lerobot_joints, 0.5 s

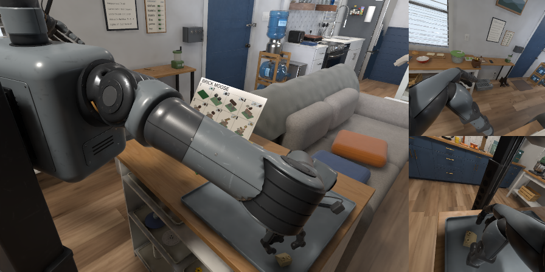R joints -25 75 -1 98 95 -98 -116, 216 -540 40, -23 -20 -95, -50 86 -7, 27, tips 18 16 107, 27 76 109, 6 44 75, -13 40 67. L joints -28 78 64 134 -111 84 -73, 440 349 468, 66 -33 -67, -41 -91 5, 96, tips 17 13 122, 29 -106 123, 6 -107 125, -18 -107 121. Torso joints 755. Base. Camera -263 -501 617, 81 34 -48, 41 -91 4
{"right_j1.pos": -25.2, "right_j2.pos": 74.8, "right_j3.pos": -0.6, "right_j4.pos": 98.0, "right_j5.pos": 94.5, "right_j6.pos": -97.8, "right_j7.pos": -116.0, "right_grip.pos": 28, "right_thumb_x.pos": 17.6, "right_thumb_y.pos": 16.0, "right_thumb_z.pos": 107.4, "right_index_x.pos": 26.6, "right_index_y.pos": 75.9, "right_index_z.pos": 109.0, "right_middle_x.pos": 5.6, "right_middle_y.pos": 43.7, "right_middle_z.pos": 74.6, "right_ring_x.pos": -13.1, "right_ring_y.pos": 40.4, "right_ring_z.pos": 66.7, "left_j1.pos": -27.8, "left_j2.pos": 77.8, "left_j3.pos": 64.1, "left_j4.pos": 134.4, "left_j5.pos": -111.1, "left_j6.pos": 83.9, "left_j7.pos": -72.8, "left_grip.pos": 100, "left_thumb_x.pos": 16.8, "left_thumb_y.pos": 12.6, "left_thumb_z.pos": 122.0, "left_index_x.pos": 29.1, "left_index_y.pos": -106.0, "left_index_z.pos": 123.5, "left_middle_x.pos": 5.6, "left_middle_y.pos": -106.9, "left_middle_z.pos": 124.6, "left_ring_x.pos": -18.0, "left_ring_y.pos": -107.0, "left_ring_z.pos": 121.0, "t1.pos": 755.3, "forward.pos": 0.0, "left.pos": 0.0, "turn_left.pos": 0.0}

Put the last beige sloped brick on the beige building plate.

{"right_j1.pos": -21.7, "right_j2.pos": 73.4, "right_j3.pos": -3.9, "right_j4.pos": 95.5, "right_j5.pos": 93.2, "right_j6.pos": -98.2, "right_j7.pos": -116.3, "right_grip.pos": 28, "right_thumb_x.pos": 17.5, "right_thumb_y.pos": 16.0, "right_thumb_z.pos": 107.3, "right_index_x.pos": 27.0, "right_index_y.pos": 76.4, "right_index_z.pos": 108.9, "right_middle_x.pos": 5.6, "right_middle_y.pos": 43.6, "right_middle_z.pos": 74.5, "right_ring_x.pos": -13.3, "right_ring_y.pos": 40.0, "right_ring_z.pos": 66.1, "left_j1.pos": -27.8, "left_j2.pos": 77.9, "left_j3.pos": 64.0, "left_j4.pos": 134.4, "left_j5.pos": -111.1, "left_j6.pos": 83.9, "left_j7.pos": -72.8, "left_grip.pos": 100, "left_thumb_x.pos": 16.8, "left_thumb_y.pos": 12.6, "left_thumb_z.pos": 122.0, "left_index_x.pos": 29.1, "left_index_y.pos": -105.9, "left_index_z.pos": 123.5, "left_middle_x.pos": 5.6, "left_middle_y.pos": -106.9, "left_middle_z.pos": 124.6, "left_ring_x.pos": -18.0, "left_ring_y.pos": -107.0, "left_ring_z.pos": 121.0, "t1.pos": 755.3, "forward.pos": 0.0, "left.pos": 0.0, "turn_left.pos": 0.0}
